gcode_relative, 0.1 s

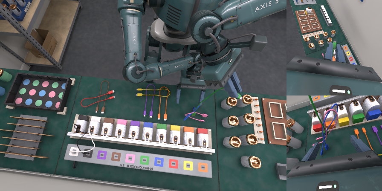R 359 73 85, 80 1 -61, 1 -100 -1, 100. L 429 114 416, 42 63 -65, 84 -55 1, 11. Base. Camera 616 -124 825, -34 -4 -94, -10 99 -1

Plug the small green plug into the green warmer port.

T2 G91 G1 X-6.0 Y1.2 Z1.5 A-0.3 B-0.1 C6.4 S0.0
